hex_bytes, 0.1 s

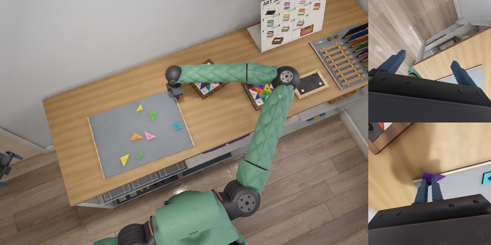R -54 1363 637, 0 100 0, 31 0 -95, 11. L -752 1177 182, 0 100 0, 34 0 94, 110. Camera 2222, -1 95 32, 100 1 0

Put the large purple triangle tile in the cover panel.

8B47908007FA7FA9B3FFF800801800800800800000
